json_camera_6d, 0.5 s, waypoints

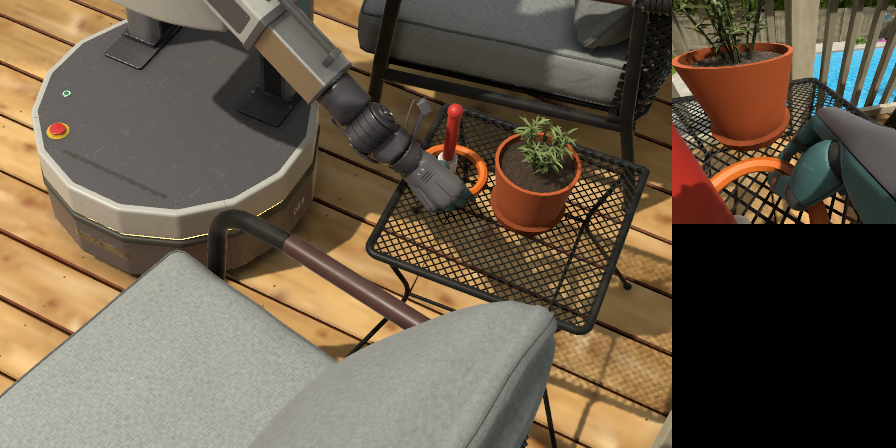R 235 -56 1977, 53 23 82, 52 67 -53, 0, tips 16 35 122, 16 62 122, 7 32 70, -8 28 65, -17 31 56. Camera 1940, 3 -62 -78
{"arm": {"position": [0.235, -0.056, 1.977], "rotation": [0.666, -0.707, -0.237, 0.524, 0.670, -0.526], "gripper": 0.000, "thumb": [0.016, 0.035, 0.122], "index": [0.016, 0.062, 0.122], "middle": [0.007, 0.032, 0.070], "ring": [-0.008, 0.028, 0.065], "little": [-0.017, 0.031, 0.056]}}

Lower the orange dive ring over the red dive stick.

{"arm": {"position": [0.234, -0.056, 1.977], "rotation": [0.667, -0.707, -0.236, 0.524, 0.670, -0.527], "gripper": 0.002, "thumb": [0.016, 0.031, 0.122], "index": [0.016, 0.066, 0.123], "middle": [0.007, 0.032, 0.070], "ring": [-0.008, 0.029, 0.065], "little": [-0.016, 0.031, 0.058]}}
